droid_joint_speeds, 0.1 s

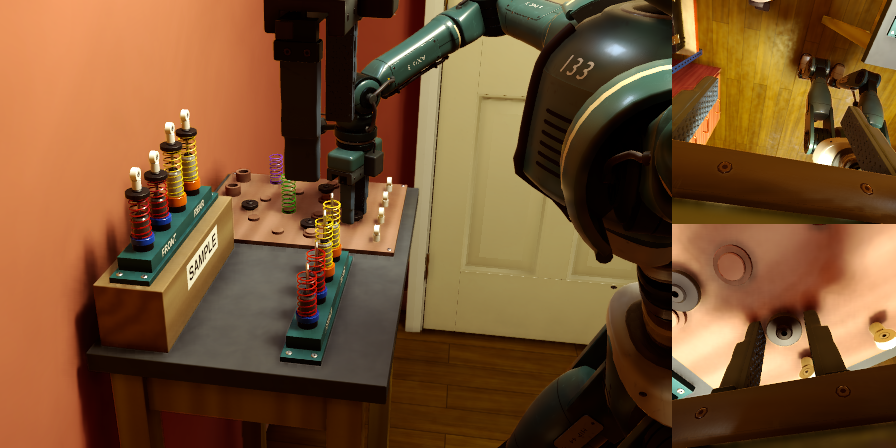R joints 100 65 -121 111 -94 69 -116, 404 -319 15, 0 -1 -100, -31 -95 1, 36. L joints 1 121 31 104 130 -108 29, 316 366 388, 0 0 -100, 0 -100 0, 110. Torso joints 405. Base. Camera 218 835 547, 17 -89 -43, -98 -19 1

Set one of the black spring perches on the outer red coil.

[0.00, 0.00, 0.00, 0.00, 0.00, 0.00, 0.00, 0.78, 0.00, 0.00, 0.00, 0.00, 0.00, 0.00, 0.00, 0.00, 0.000, 0.000, 0.000, 0.00]
